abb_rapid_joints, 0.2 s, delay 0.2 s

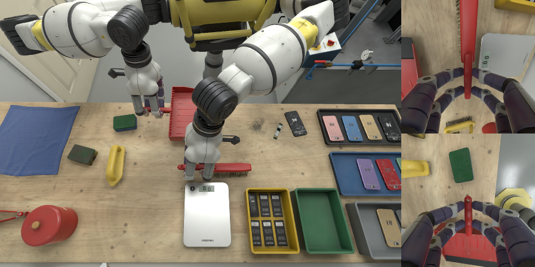R joints 111 58 -82 123 106 -103 -106, 543 -369 94, 13 -2 -99, -98 13 -13, 15, tips 29 -20 234, 29 21 234, -29 21 234, -29 -20 234. L joints 119 -12 -113 54 -56 70 52, 805 -229 71, 22 -18 -96, 97 -10 24, 16, tips 29 19 233, 29 -22 234, -29 -21 234, -29 20 233. Torso joints 462. Camera 989 -240 784, -41 6 -91, 14 99 1
T_ROB_R: MoveAbsJ [111.3,58.1,-81.9,122.6,106.0,-103.4,-105.8], vmax, fine, tool0;
T_ROB_R: g_MoveTo 15.5;
T_ROB_R: Set_thumb [29.5,-19.9,233.6];
T_ROB_R: Set_index [29.5,21.2,234.1];
T_ROB_R: Set_middle [-29.5,21.2,234.3];
T_ROB_R: Set_ring [-29.5,-20.0,233.7];
T_ROB_L: MoveAbsJ [119.5,-11.6,-112.9,54.3,-55.8,70.1,52.5], vmax, fine, tool0;
T_ROB_L: g_MoveTo 15.8;
T_ROB_L: Set_thumb [29.4,19.4,232.5];
T_ROB_L: Set_index [29.5,-21.9,234.1];
T_ROB_L: Set_middle [-29.5,-21.2,234.3];
T_ROB_L: Set_ring [-29.5,20.0,232.7];
Set_torso [462.4];

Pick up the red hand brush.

T_ROB_R: MoveAbsJ [111.3,58.5,-81.6,122.7,106.2,-103.0,-105.9], vmax, fine, tool0;
T_ROB_R: g_MoveTo 0.8;
T_ROB_R: Set_thumb [29.5,4.6,222.6];
T_ROB_R: Set_index [29.5,-16.2,215.8];
T_ROB_R: Set_middle [-29.5,-15.9,215.9];
T_ROB_R: Set_ring [-29.5,15.6,216.4];
T_ROB_L: MoveAbsJ [120.0,-11.6,-112.5,53.8,-55.6,70.9,52.2], vmax, fine, tool0;
T_ROB_L: g_MoveTo 1.1;
T_ROB_L: Set_thumb [29.4,-2.7,222.6];
T_ROB_L: Set_index [29.5,15.6,215.4];
T_ROB_L: Set_middle [-29.5,15.7,215.7];
T_ROB_L: Set_ring [-29.5,-15.5,216.5];
